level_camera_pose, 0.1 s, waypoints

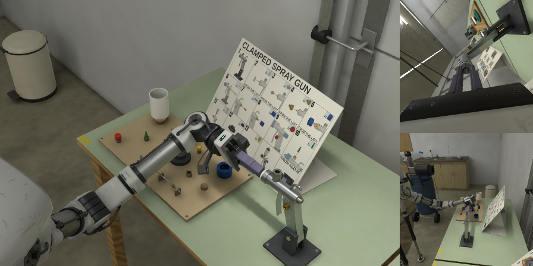R 140 862 863, 66 0 -75, 32 91 27, 16. Base. Camera 1030, 0 65 76, 100 1 0
R535716466566500425532591527016 B500500500

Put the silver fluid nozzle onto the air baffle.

R535716465565500424569541559010
